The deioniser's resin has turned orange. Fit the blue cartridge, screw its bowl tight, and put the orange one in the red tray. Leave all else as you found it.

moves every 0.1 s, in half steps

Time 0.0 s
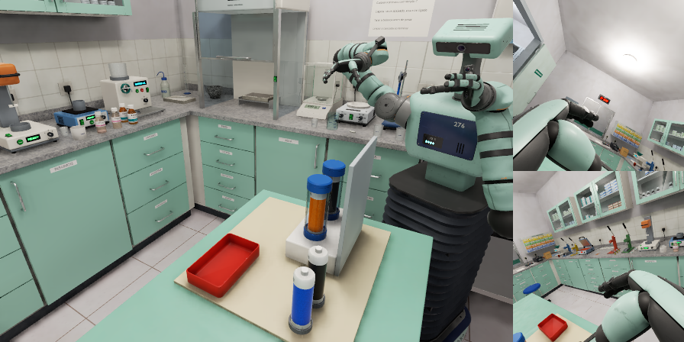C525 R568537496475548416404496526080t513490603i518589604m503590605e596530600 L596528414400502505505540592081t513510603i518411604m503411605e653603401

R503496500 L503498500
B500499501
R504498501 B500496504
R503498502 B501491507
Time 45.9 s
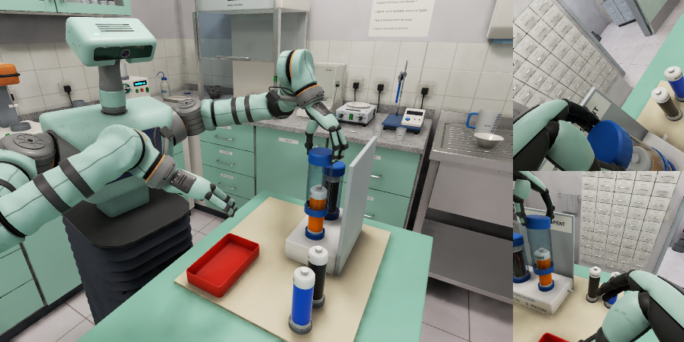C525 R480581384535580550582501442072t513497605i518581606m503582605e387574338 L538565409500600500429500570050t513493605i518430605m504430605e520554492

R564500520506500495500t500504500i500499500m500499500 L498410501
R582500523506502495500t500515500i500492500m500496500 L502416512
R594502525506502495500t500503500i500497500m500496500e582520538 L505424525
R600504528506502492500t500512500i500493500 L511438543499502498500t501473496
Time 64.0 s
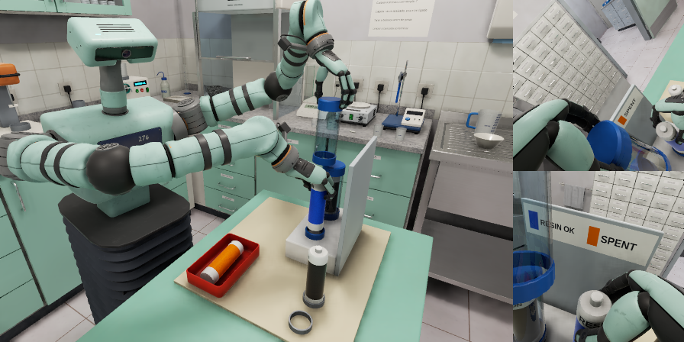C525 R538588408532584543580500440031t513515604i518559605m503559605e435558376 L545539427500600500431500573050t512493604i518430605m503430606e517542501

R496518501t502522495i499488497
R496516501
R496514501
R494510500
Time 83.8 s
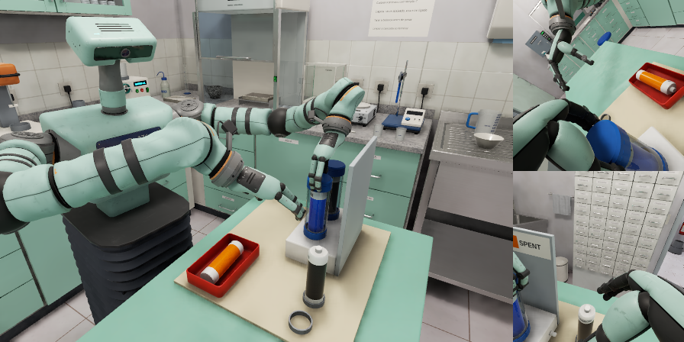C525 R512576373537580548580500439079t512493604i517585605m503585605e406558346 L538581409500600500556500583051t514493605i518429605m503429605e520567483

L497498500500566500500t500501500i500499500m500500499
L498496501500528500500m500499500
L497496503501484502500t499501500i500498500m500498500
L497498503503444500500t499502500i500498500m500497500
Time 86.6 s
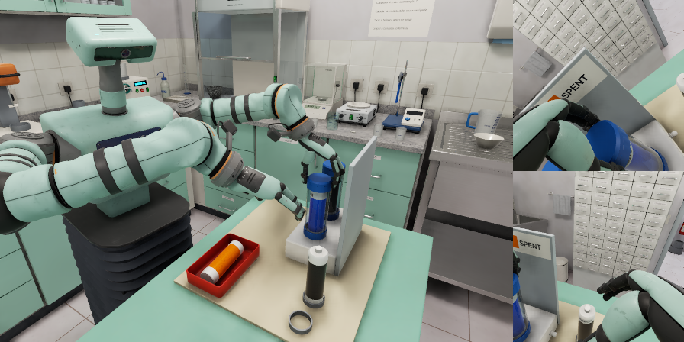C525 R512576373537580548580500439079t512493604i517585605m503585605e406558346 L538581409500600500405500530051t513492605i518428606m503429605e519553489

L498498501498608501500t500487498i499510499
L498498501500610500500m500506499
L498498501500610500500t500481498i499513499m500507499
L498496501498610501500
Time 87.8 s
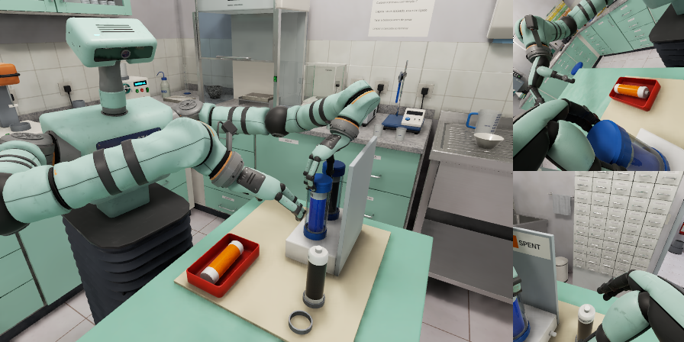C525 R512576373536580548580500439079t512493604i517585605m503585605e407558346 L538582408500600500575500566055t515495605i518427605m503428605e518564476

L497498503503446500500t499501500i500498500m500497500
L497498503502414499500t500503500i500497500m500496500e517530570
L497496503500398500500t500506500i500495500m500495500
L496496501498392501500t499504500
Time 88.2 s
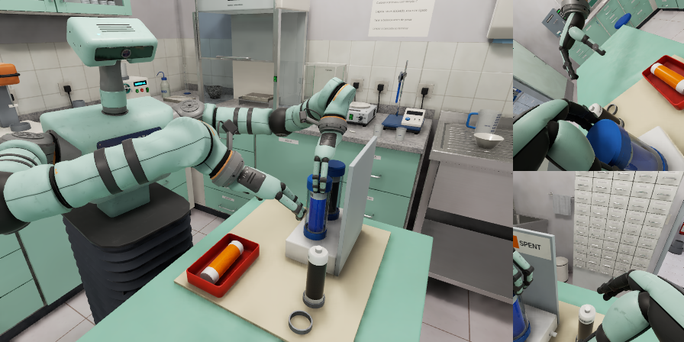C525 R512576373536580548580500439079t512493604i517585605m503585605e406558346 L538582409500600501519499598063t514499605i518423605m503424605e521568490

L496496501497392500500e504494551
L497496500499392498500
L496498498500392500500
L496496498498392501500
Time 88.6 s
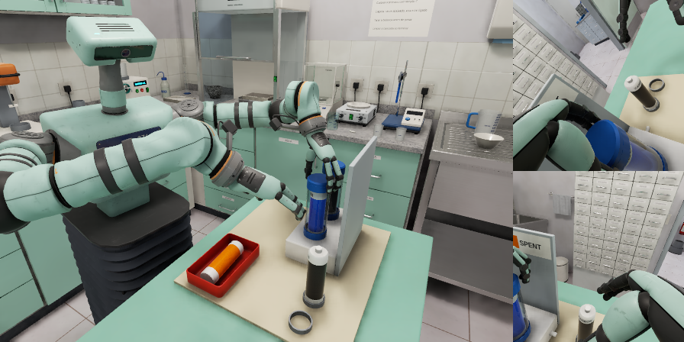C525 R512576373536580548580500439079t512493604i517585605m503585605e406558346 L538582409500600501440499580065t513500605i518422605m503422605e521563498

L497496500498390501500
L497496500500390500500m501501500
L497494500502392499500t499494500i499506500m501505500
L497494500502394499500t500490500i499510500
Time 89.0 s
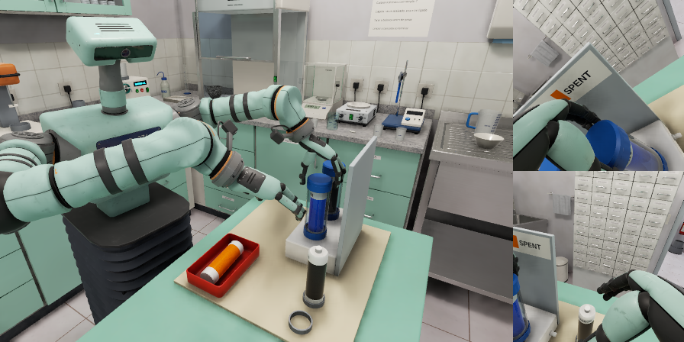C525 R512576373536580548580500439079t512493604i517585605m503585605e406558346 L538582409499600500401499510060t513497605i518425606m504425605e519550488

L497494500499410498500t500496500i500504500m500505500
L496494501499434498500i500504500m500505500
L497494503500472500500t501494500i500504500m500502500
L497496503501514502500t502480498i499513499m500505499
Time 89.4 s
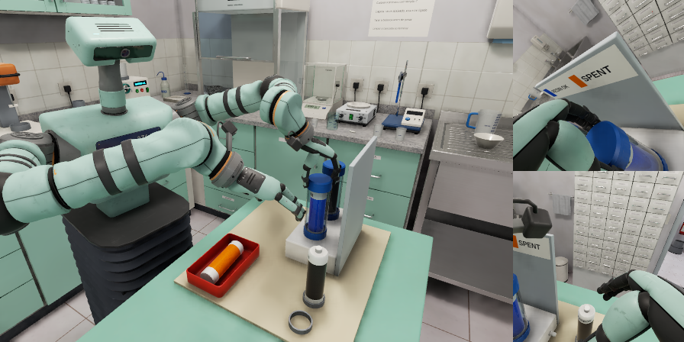C525 R512576373536580548580500439079t512493604i517585605m503585605e406558346 L538582408500600500403500474053t513494605i518428606m504428605e514541478

L497498503501550502500t502468494i499520497m500509498
L497498503500576500500t502468493i499521496m500510498
L497498503500592500500i500523496m500512498e528568558
L498498504500598500500t501472494i500520497m500511498
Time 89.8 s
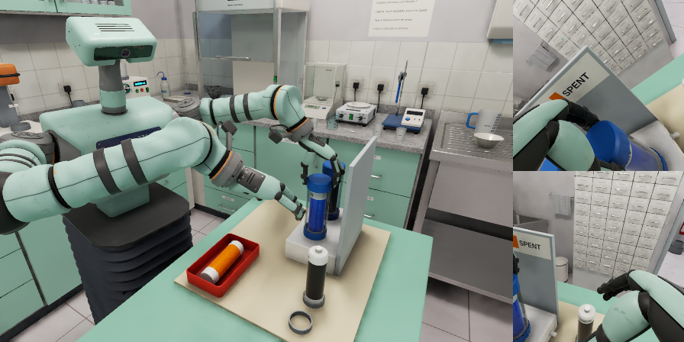C525 R512576373537580548580500439079t512493604i517585605m503585605e406558346 L538582408500600500406500533050t514492605i518429605m503429605e519551488

L500498503498598501500t500476496i500517498m501510499
L498498501498598501500t499481497i499514498m501507499
L498498501500600500500t498485498i499511499m500506499
L498498501500600500500t498488499i499509499m500505499
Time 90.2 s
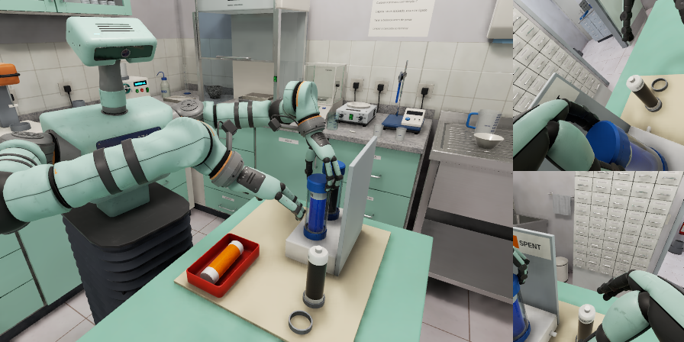C525 R512576373537580548580500439079t512493604i517585605m503585605e406558346 L538582409500600501454499589051t513493604i518429605m503429605e521562498

L498498501498598501500t498490500i500508500m500504500e501544486
L500498503498598501500t498490500i500507500
L500498503498598501500t498487499i500509500
L498498501500600500500t499481498i499514499m500507499
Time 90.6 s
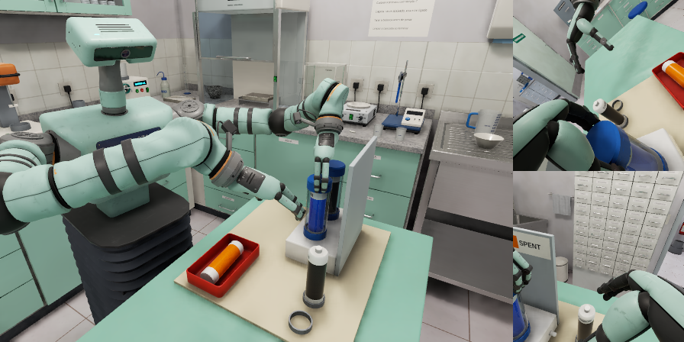C525 R511576373537580548580500439079t512493604i517585605m503585605e406558346 L538582409500600500526500597052t513493605i518429605m504428605e521569493

L500498500500598500500t499476496i499517498m500509498
L499498498500596500500
L497498500500582500500t499489499i500508499m500504499
L497498500500560500500t500501500i500499500m500499500
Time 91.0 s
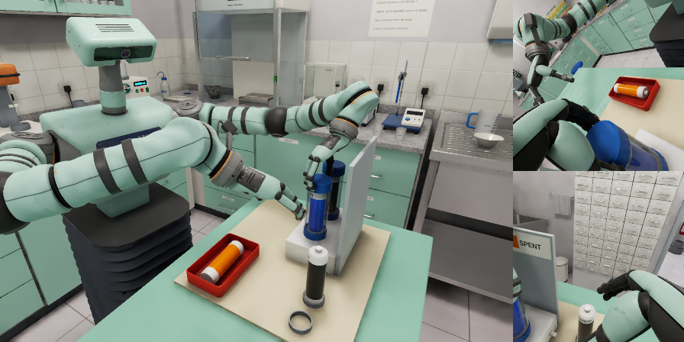C525 R512576373536580548580500439079t512493604i517585605m503585605e407558346 L538582409500600500576500565051t514493605i518429605m503429605e518564476

L497496500500524500500t500501500m500498500
L497496500500486500500t499502500i500498500m500498500
L497498503500450500500t498502500i500498500m500497500
L498498504500424500500t499503500i500496500m500496500
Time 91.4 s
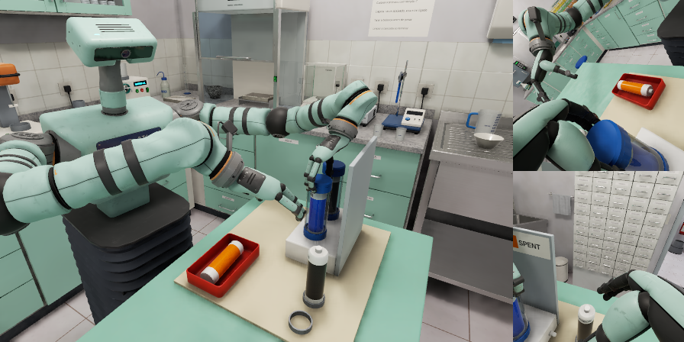C525 R512576373536580548580500439079t512493604i517585605m503585605e406558346 L538582408500600501566499575058t513496605i518426605m503426605e518565478

L497496503500410500500t499504500i500495500m500495500
L496496501500404500500
L496498501498402501500e508508559
L497498500498402501500i499500500
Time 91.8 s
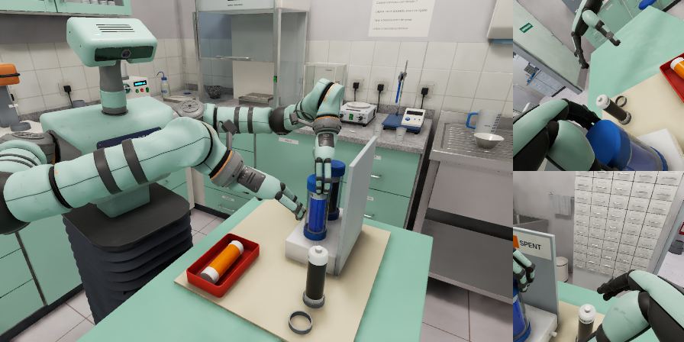C525 R512576373536580548580500439079t512493604i517585605m503585605e406558346 L538582409500600501498499600065t513499605i518422605m503422605e521568494

L497496500498402501500
L497496500499402498500
L496496501500402500500
L496496501498402501500
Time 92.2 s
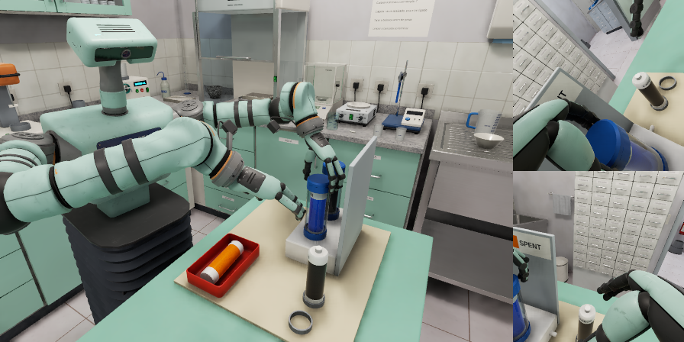C525 R512576373536580548580500439079t512493604i517585605m503585605e406558346 L538582409499600501430499572065t513500605i517422605m503422605e521561498

L497496500500402500500
L497496500500402500500m500501500
L497496500500402500500t500495500i500505500m500505500
L497496500500404500500
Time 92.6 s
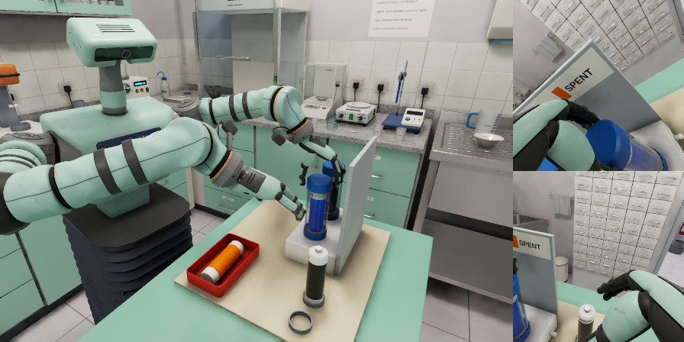C525 R512576373536580548580500439079t512493604i517585605m503585605e407558346 L538582409499600500401499515063t513499605i517423605m503423605e518549487

L497494500502420499500t500495500m500505500
L496494501502442499500t500495500i500505500m500505500
L496496501500476500500t500501500m500505500
L497496503500512500500t500499500i501500500m500501500
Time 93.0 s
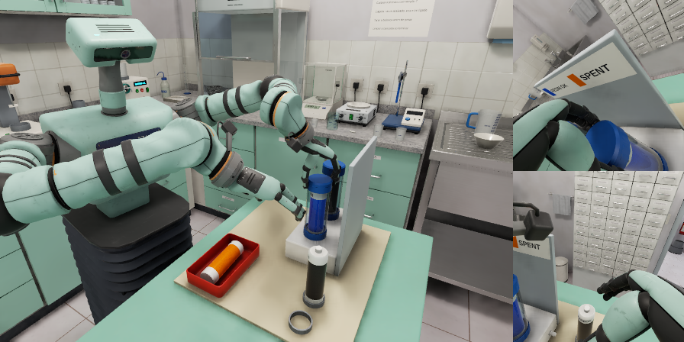C525 R512576373536580548580500439079t512493604i517585605m503585605e406558346 L538582408500600500404500474055t512495605i518428605m503428605e514541477

Re505502503 L497496503500542500500t501487500i500508500m500504500e520538527
L496498501500566500500t501473497i500516499m500508499
L498498501498578501500t502466493i499522497m501512498
L498498501500580500500t502468493
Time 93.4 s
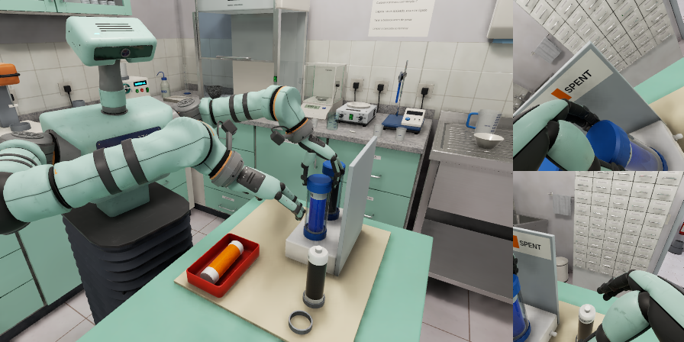C525 R512576373537580548580500439079t512493604i517585605m503585605e406558346 L538582409499600500403499524050t513492605i518429606m503429605e519551487

L498498501499568498500t502468492i499523496m501513497
L498496501500550500500t501468492
L498496501500530500500
hold
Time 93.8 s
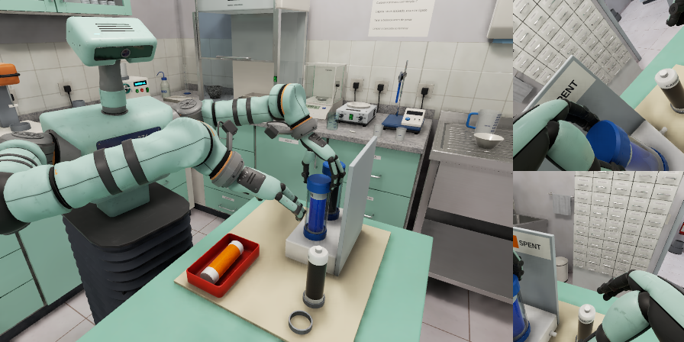C525 R512576373536580548580500439079t512493604i517585605m503585605e406558346 L538582409500600500415500553050t513492605i518429605m503429605e521557494

L498496501
hold
hold
L498496501500508500500
L498496501500522500500
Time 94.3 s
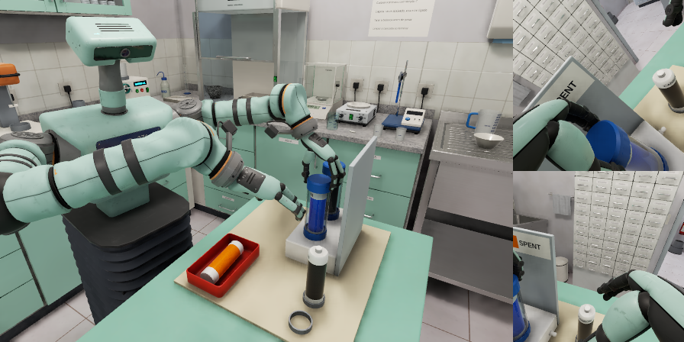C525 R512576373537580548580500439079t512493604i517585605m503585605e406558346 L538582409500600500418500558050t513492605i518429605m503429605e521558494

L498496501500538500500
L498496501500550500500
L498496501500554500500
L498496501498552501500
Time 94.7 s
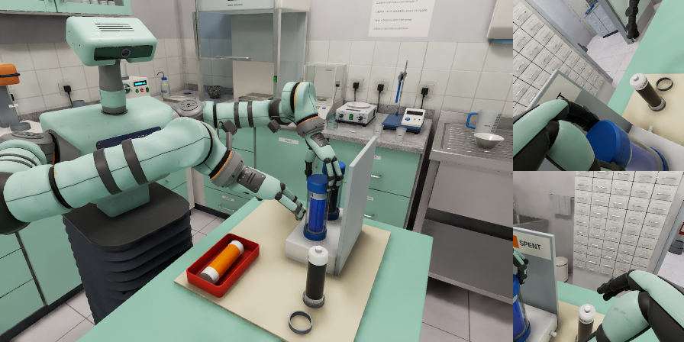C525 R512576373536580548580500439079t512493604i517585605m503585605e406558346 L538582409500600500445500583050t514492605i518429605m503430605e521562498

L498496501498548501500
L498496501500542500500
L497496500500538500500
L497496500500536500500t498467492m501511498
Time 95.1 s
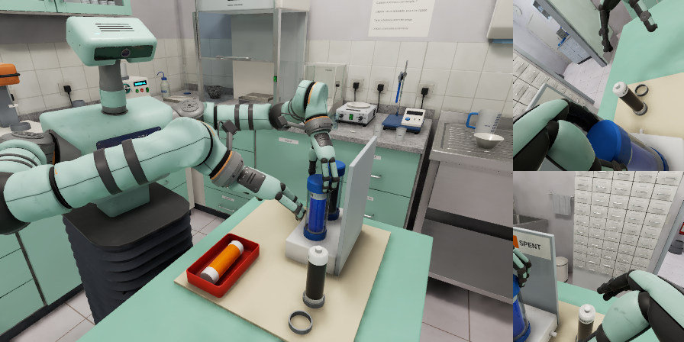C525 R512576373536580548580500439079t512493604i517585605m503585605e406558346 L538582409500600500473500596050t516492605i517429605m503430605e521566498

L496496501500536500500
L496496501500538500500t496467492i500522496
L497496500499532498500
L497496500499522498500t494467492
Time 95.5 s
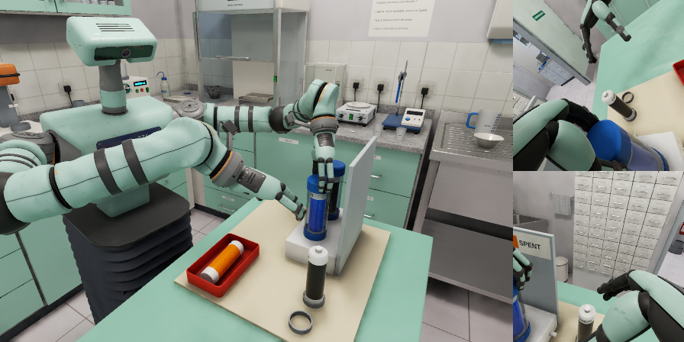C525 R512576373536580548580500439079t512493604i517585605m503585605e406558346 L538582409500600500497500600050t517492605i517429605m503430605e521568496

L496496501500516500500
L496496501500514500500
L497496500500498500500
Lt492467492
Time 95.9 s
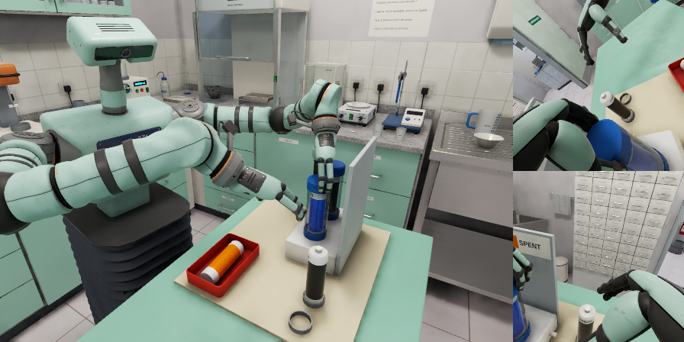C525 R512576373536580548580500439079t512493604i517585605m503585605e406558346 L538582409500600500499500600050t516492605i517429605m503430605e521568496

hold
hold
hold
L497496500499510498500
L497496500499516498500
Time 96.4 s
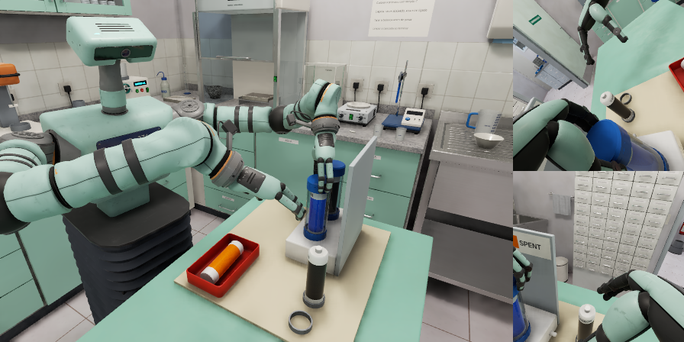C525 R512576373536580548580500439079t512493604i517585605m503585605e406558346 L538582409500600500500500600050t516492605i517429605m503430605e521568496

L496496501500518500500t492467492m502511498
L496496501500518500500
L496496501500514500500t490467491
hold
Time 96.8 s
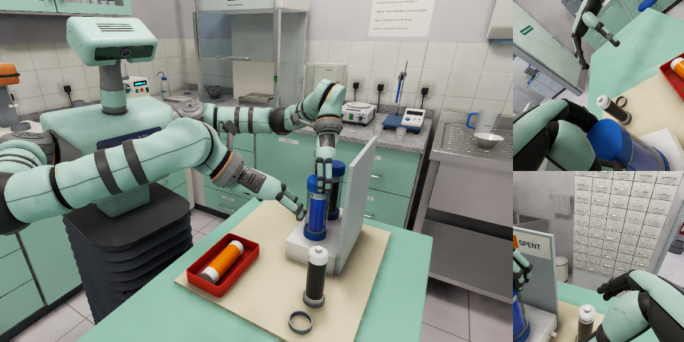C525 R512576373536580548580500439079t512493604i517585605m503585605e406558346 L538582409500600500509500600049t517492605i516429605m502431605e521568494

hold
L493496501500500500500t495475496i501517498m501507499
L494494500500498500500t496492500i501506500m501503500
L494494500500500500500t500501500i500499500m500499500
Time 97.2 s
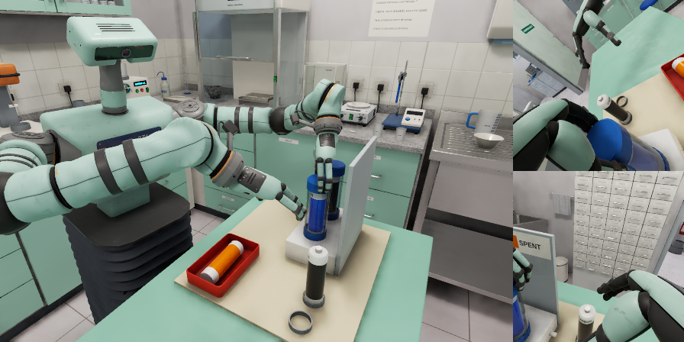C525 R512576373536580548580500439079t512493604i517585605m503585605e406558346 L538582409500600500507500600050t517493605i516429605m502431605e521568495

Lt500501500i500499500
Lt500501500i500498500m500498500
Lt500501500i500498500m500498500
Lt499505500i500494500m500494500
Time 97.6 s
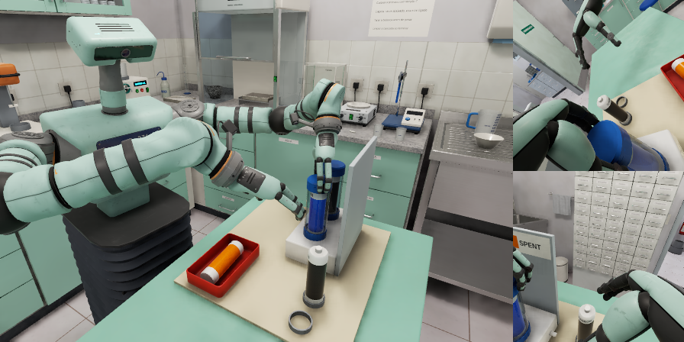C525 R512576373536580548580500439079t512493604i517585605m503585605e406558346 L538582409500600500508500600056t517496605i516426605m502429605e521568494

L498496501t498505500m501494500
L498488501t497508500i501490500m501490500
L496476501t497511499i501491500m501488500
L494464502499500498500
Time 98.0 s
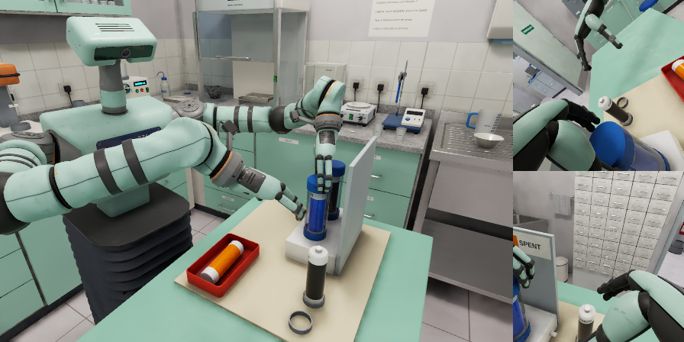C525 R512576373536580548580500439079t512493604i517585605m503585605e406558346 L538580409500600500508500600075t514504605i517415605m503418606e521567494

L492454506497500497500i501497499
L486450514495500494500t500501500
L475450523491500489500
L463458534484502484500
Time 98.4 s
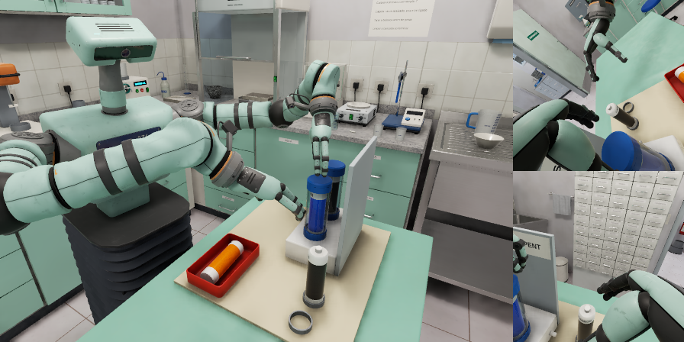C525 R512576373536580548580500439079t512493604i517585605m503585605e406558346 L536571411503600497508503600081t513509604i518413605m503413605e521562498

L455468543480502480500
L450476550476502478500
L446480554475502477500
L446482554477502475500
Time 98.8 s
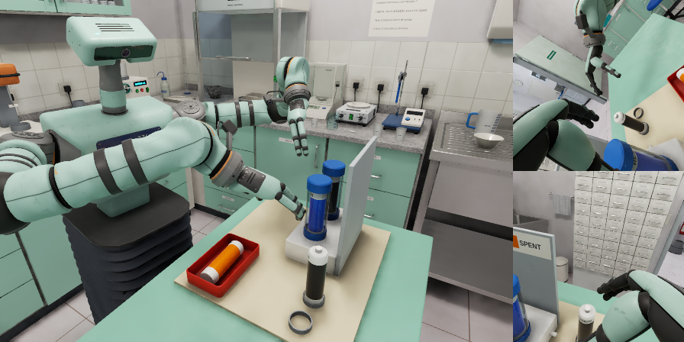C525 R512576373536580548580500439079t512493604i517585605m503585605e406558346 L526564421522595478511520597081t513509604i518412604m503413605e520564515

L449484551478504477500
L455486543480504480500e479512565
L463490534484502484500e482512550
L474492522489502491500
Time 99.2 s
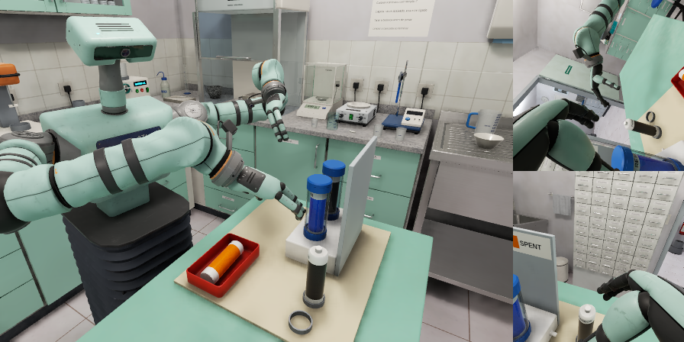C525 R512575373536580548580500439079t512493604i517585605m503585605e406558346 L518561430535587465517531594081t513509604i518412604m503413605e515565531

L483494511495502494500
L491496505497500497500
hold
hold
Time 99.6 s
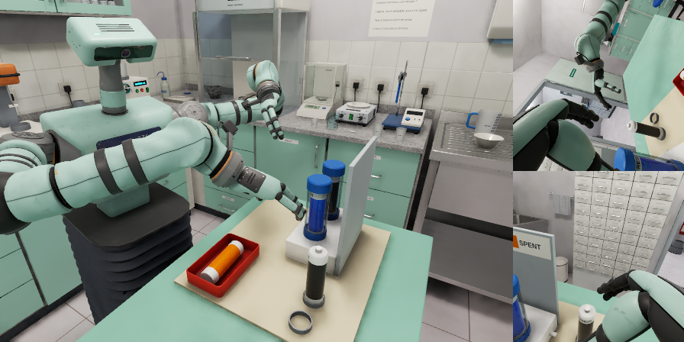C525 R512576373536580548580500439079t512493604i517585605m503585605e407558346 L515561432538584461518534592081t513509604i518412604m503413605e514566534

hold
hold
hold
hold
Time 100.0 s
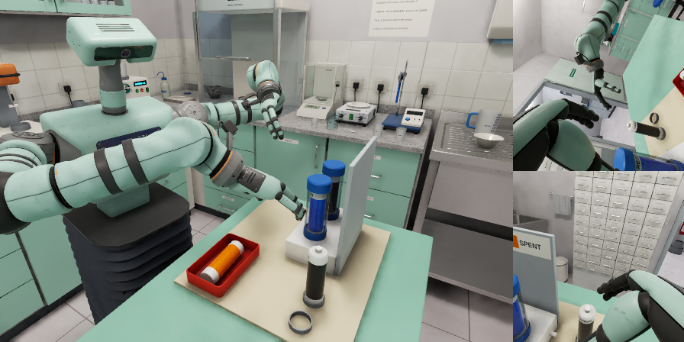C525 R512576373536580548580500439079t512493604i517585605m503585605e407558346 L515561432538584461518534592081t513509604i518412604m503413605e514566534

hold
hold
hold
hold
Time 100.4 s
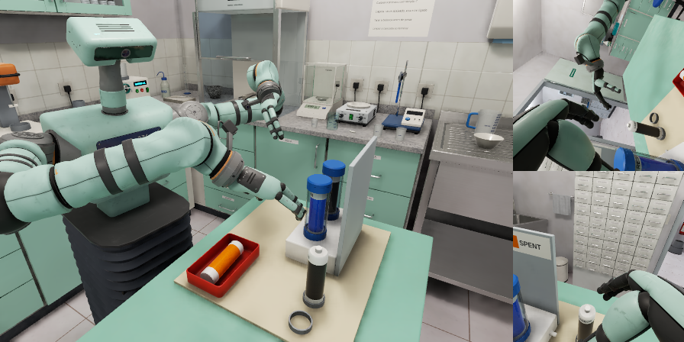C525 R512576373536580548580500439079t512493604i517585605m503585605e407558346 L515561432538584461518534592081t513509604i518412604m503413605e514566534

done
